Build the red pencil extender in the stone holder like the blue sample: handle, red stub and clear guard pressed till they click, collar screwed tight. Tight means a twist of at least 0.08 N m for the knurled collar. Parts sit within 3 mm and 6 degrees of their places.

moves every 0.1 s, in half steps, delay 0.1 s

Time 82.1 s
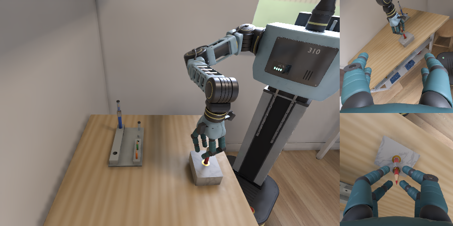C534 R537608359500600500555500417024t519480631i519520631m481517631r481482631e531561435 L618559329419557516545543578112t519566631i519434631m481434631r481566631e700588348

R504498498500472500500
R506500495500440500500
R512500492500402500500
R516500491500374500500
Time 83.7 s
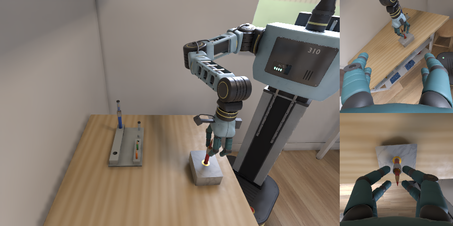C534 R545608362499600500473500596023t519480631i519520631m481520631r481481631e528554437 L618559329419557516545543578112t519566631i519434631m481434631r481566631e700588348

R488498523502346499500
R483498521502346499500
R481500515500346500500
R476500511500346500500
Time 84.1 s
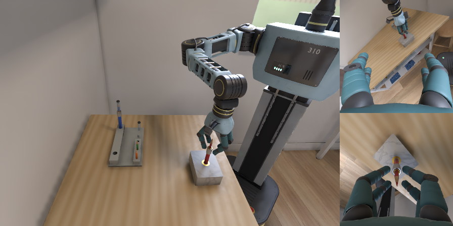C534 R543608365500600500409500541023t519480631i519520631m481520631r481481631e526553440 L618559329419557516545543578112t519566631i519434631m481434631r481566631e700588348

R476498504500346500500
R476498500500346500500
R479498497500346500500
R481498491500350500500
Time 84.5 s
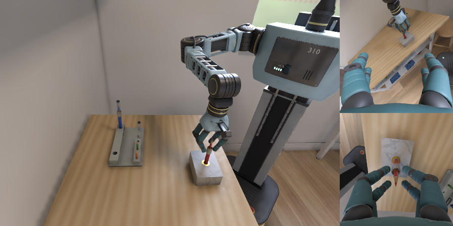C534 R539608365500600500409500458023t519480631i519520631m481520631r481481631e525551441 L618559329419557516545543578112t519566631i519434631m481434631r481566631e700588348

R484498490500370500500
R489500490500396500500t500505500i500495500m500495500r500504500
R493500494500434500500
Rt500505500i500495500m500495500r500504500
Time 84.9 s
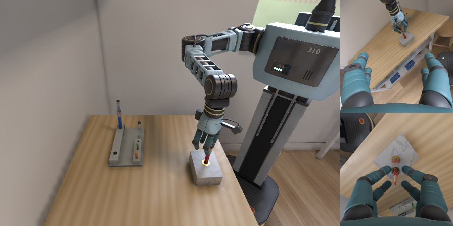C534 R537608363500600500452500412017t519483631i519517631m481517631r481483631e526550439 L618559329419557516545543578112t519566631i519434631m481434631r481566631e700588348

Rt500500499i500495500m500495500r500504500
Rt500499500i500495500m500495500r500504500
Ri500500499m500495500r500504500
Ri500501500m500495500r500504500
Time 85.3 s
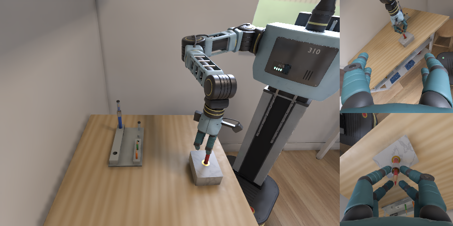C534 R537608363500600500457500410015t519483631i519514631m481511631r481487631e526550439 L618559329419557516545543578112t519566631i519434631m481434631r481566631e700588348

Rm500495500r500504500
Rm500495500r500504500
Rm500495500r500504500
Rm500497500r500504500
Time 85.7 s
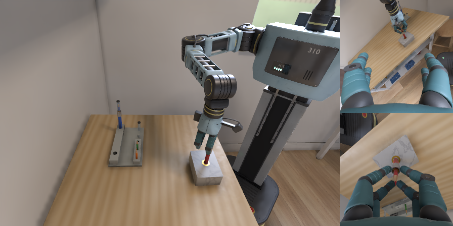C534 R537608363500600500457500410017t519483631i519515631m481506631r481491631e526550439 L618559329419557516545543578112t519566631i519434631m481434631r481566631e700588348

Rt500501500i500499500m500499500
Rt500506498i500492497m500493496r500506497
Rt500510496i500486494m500487493r500512494
R502498504500504500500t500512496i500482493m500483491r500516492
R503498507500526500500t500511496
R507498510500556500500i500484493
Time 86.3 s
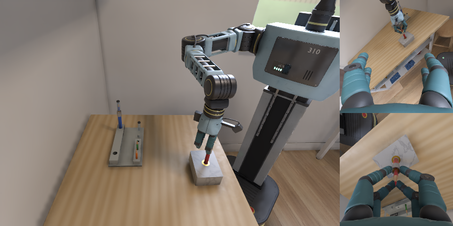C534 R537608363500600500454500411012t519485631i519513631m481504631r481493631e526550439 L618559329419557516545543578112t519566631i519434631m481434631r481566631e700588348

R510498513500592500500
R516498515500618500500
R519498513500634500500
R522498510498640501500
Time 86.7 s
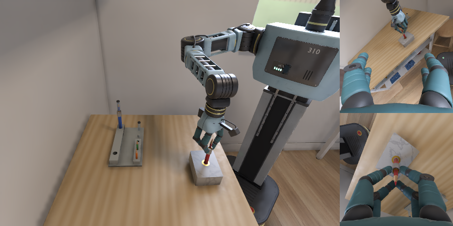C534 R539609365500600500413500451012t519485631i519513631m481504631r481493631e525551440 L618559329419557516545543578112t519566631i519434631m481434631r481566631e700588348

R524498504498644501500
R524498500498644501500
R523498496499644498500
R522498490499644498500
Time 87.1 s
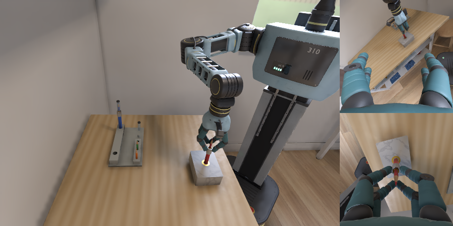C534 R542609366500600500404500530012t519485631i519513631m481504631r481493631e526552440 L618559329419557516545543578112t519566631i519434631m481434631r481566631e700588348

R520498486500646500500
R516498482498646501500
R511500480498646501500
R508500479498644501500
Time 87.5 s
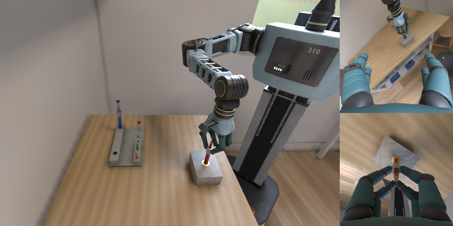C534 R545609363500600500456500590012t519486631i519514631m481504631r481493631e527554437 L618559329419557516545543578112t519566631i519434631m481434631r481566631e700588348

R503498477500644500500
R498498477500644500500
R492498477500644500500
R489498481498644501500
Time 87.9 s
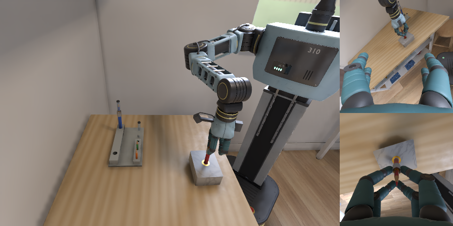C534 R545609359500600501535499594012t519487630i519515631m481504631r481493631e530556434 L618559329419557516545543578112t519566631i519434631m481434631r481566631e700588348

R484498483498644501500
R481498487498642501500t500508497i500482492
R481498491500622500500
R485500496501596502500
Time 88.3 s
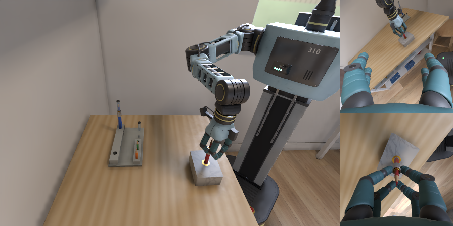C534 R543609357500600500591500542012t519487630i519514631m481504631r481493631e531557433 L618559329419557516545543578112t519566631i519434631m481434631r481566631e700588348

R488500499501560502500
R494498501
R496498502498512501500
hold
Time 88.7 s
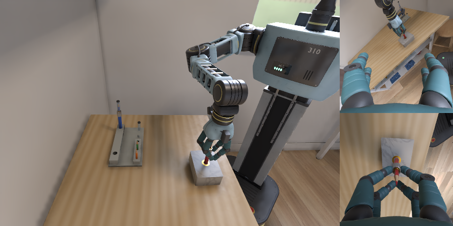C534 R542609356500600500599500516012t519486630i519514631m481504631r481493631e532557432 L618559329419557516545543578112t519566631i519434631m481434631r481566631e700588348

hold
hold
R498498501500504500500t500517492i500469483m500473482r500527483
R496498502500512500500t500528483i500456466m500460465r500539466
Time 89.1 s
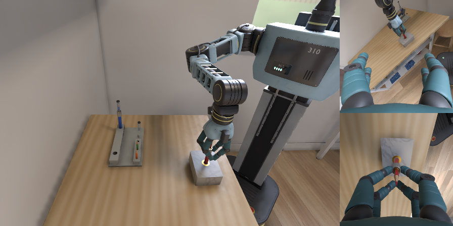C534 R542609356500600500599500515011t519487630i519514631m481504630r481494631e531557432 L618559329419557516545543578112t519566631i519434631m481434631r481566631e700588348

R494498501500530500500t500532478i500452457m500457455r500543457
R490498502500548500500r500543457
R488498503500564500500t500531479m500457455r500543457
R486498504500574500500
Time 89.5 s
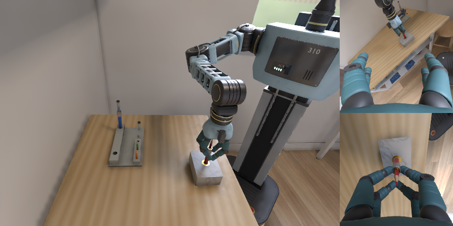C534 R541609356500600500600500492010t519488630i519513631m481503630r481494630e532558433 L618559329419557516545543578112t519566631i519434631m481434631r481566631e700588348

R487498506500568500500i500452456
R489498505501556502500
R494498505501536502500
Ri500453457
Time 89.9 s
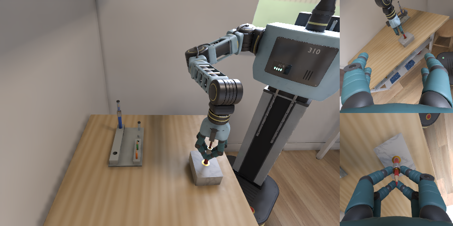C534 R539609357500600500592500460010t518488630i519513631m481503630r481494630e531558433 L618559329419557516545543578112t519566631i519434631m481434631r481566631e700588348

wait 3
Rt501524486i500460470m500464469r500536470
Rt500509496i500484493m500486492r500514492
Rt500499500i500501500m500501500r500499500
Rt500497500i500503500m500503500r500497500
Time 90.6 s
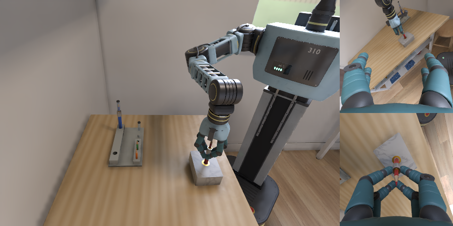C534 R539609357500600500590500457012t518486630i519515631m481504630r481493630e531558433 L618559329419557516545543578112t519566631i519434631m481434631r481566631e700588348

Rt500495500i500505500m500505500r500496500
Rt500493501i500506500m500513500r500490500
hold
Rt500499501i500501500r500492501
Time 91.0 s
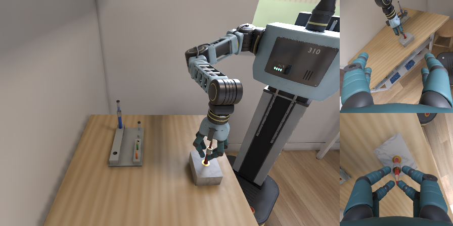C534 R539609357500600500590500457025t518480631i519521631m481514631r481485631e531558433 L618559329419557516545543578112t519566631i519434631m481434631r481566631e700588348

R501498502m500505500r500496500
hold
hold
Ri500499500r500499500
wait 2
R501486502498486501500t500499500i500501500m500501500r500499500
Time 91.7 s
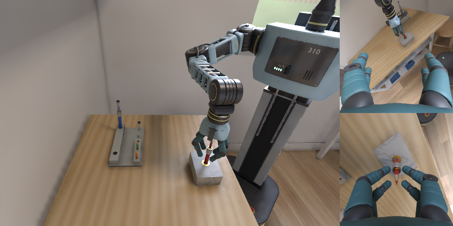C534 R539609357500600501590500457023t518481631i519520631m481519631r481481631e531558433 L618559329419557516545543578112t519566631i519434631m481434631r481566631e700588348

R505470502500470500500
R509446500500448500500r500499500
R512428501500430500500m500501500
R513412500500414500500
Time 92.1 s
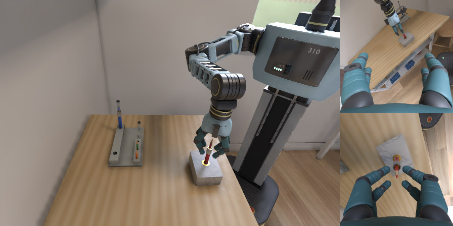C534 R540602356499600500598501480025t518480631i519521631m481520631r481480631e531555432 L618559329419557516545543578112t519566631i519434631m481434631r481566631e700588348

R511408506500406500500
R493426523503402503500
R469456543507402510500
R443494563509410516500e467476548
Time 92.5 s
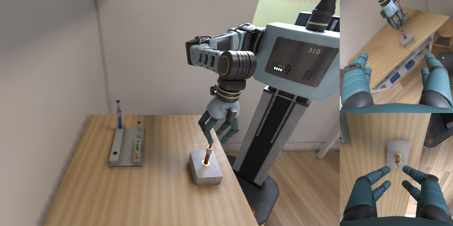C534 R539589359497600501594502533025t518480631i519521631m481521631r481480631e529548433 L618559329419557516545543578112t519566631i519434631m481434631r481566631e700588348

R425524576511420519500
R414542585512428521500
R410550587512432521500
R409552590513432523500
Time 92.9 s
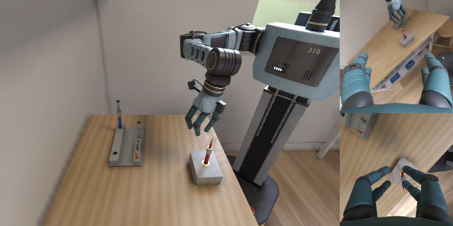C534 R526595371485599503571509570025t518480631i519521631m481521631r481480631e523547445 L618559329419557516545543578112t519566631i519434631m481434631r481566631e700588348

R407552591511432524500
R405550591511432524500
R405552591511432524500
R404552594513432523500
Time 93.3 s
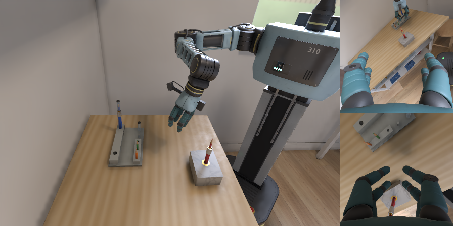C534 R510603386472596500538511592025t518480631i519521631m481521631r481480631e518549462 L618559329419557516545543578112t519566631i519434631m481434631r481566631e700588348

R404552592513432523500
R402550593511432524500
R402552593511434524500
R405548590510436522500
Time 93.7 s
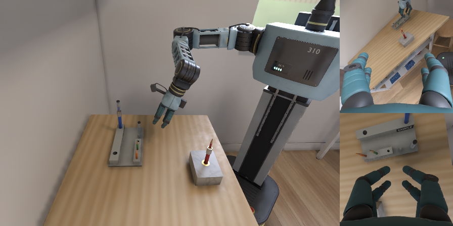C534 R494612400461592493499507600025t518480631i519521631m481521631r481480631e519549480 L618559329419557516545543578112t519566631i519434631m481434631r481566631e700588348

R409546585510440522500
R426536569508450518500
R443526554507462515500
R467514533504476509500
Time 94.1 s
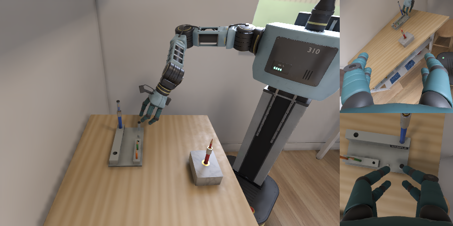C534 R481618412455588485469501595025t518480631i519521631m481521631r481480631e522549492 L618559329419557516546543578112t519566631i519434631m481434631r481566631e700588348

hold
R496502506
hold
hold
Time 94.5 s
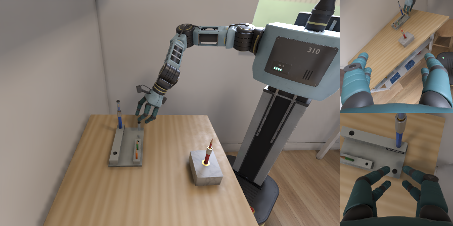C534 R478619414454587483464499593025t518480631i519521631m481521631r481480631e522549494 L618559329419557516545543578112t519566631i519434631m481434631r481566631e700588348

hold
hold
R502498499
R503498497
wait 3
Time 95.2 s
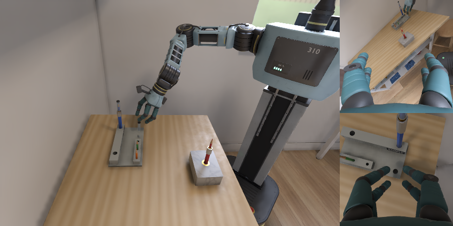C534 R478619413454587483464499593025t518480631i519521631m481521631r481480631e522549494 L618559329419557516545543578112t519566631i519434631m481434631r481566631e700588348

hold
R504512500
R508524499497500499500
R507536497
R505540498
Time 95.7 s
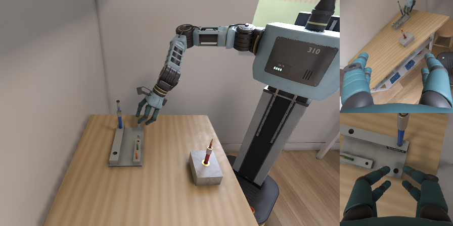C534 R479622413454587482464500593025t518480631i519521631m481521631r481480631e522550493 L618559329419557516545543578112t519566631i519434631m481434631r481566631e700588348

R504538500500500500500
R503530501
R503520501
R501510502
